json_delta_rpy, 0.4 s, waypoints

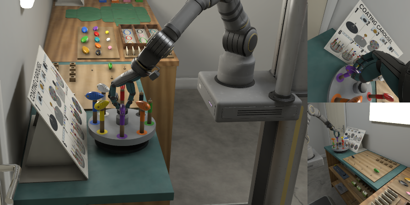R 502 289 173, -1 2 -100, 98 -20 -1, 15, tips 12 24 104, 21 52 105, 5 52 105. Base. Camera 619 1561 785, -15 -89 -43, -99 14 5

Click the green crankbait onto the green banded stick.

{"arm": {"position": {"x": 1.8, "y": -8.3, "z": 32.8}, "grip": 0.30, "thumb": {"thumb_x": 1.0, "thumb_y": -3.6, "thumb_z": 0.0}, "index": {"index_x": -0.5, "index_y": 6.0, "index_z": 0.0}, "middle": {"middle_x": 0.5, "middle_y": 5.0, "middle_z": 0.0}}}
